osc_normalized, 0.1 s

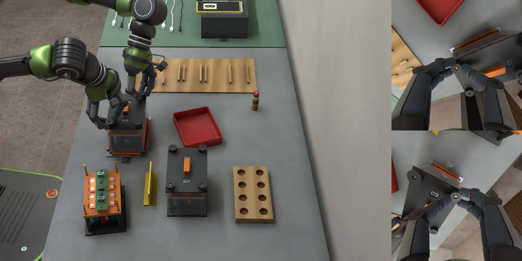R 573 -142 117, -1 0 -100, -71 -71 1, 10, tips 0 -18 144, 12 13 146, -12 7 144. L 629 -13 117, 1 1 -100, -34 -94 -2, 10, tips 0 16 144, 12 -10 145, -12 -13 146. Base. Camera 983 -1060 1004, -14 71 -69, 98 19 0

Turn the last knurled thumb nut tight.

[0.000, 0.000, 0.000, 0.002, 0.000, -0.056, 1.00, 0.000, -0.028, 0.010, 0.000, 0.027, 0.009, 0.000, 0.018, 0.006, 0.000, 0.000, 0.000, -0.004, -0.001, -0.067, 1.00, 0.000, 0.035, 0.012, 0.000, -0.024, 0.006, 0.000, -0.030, 0.009, 0.000, 0.000, 0.000]
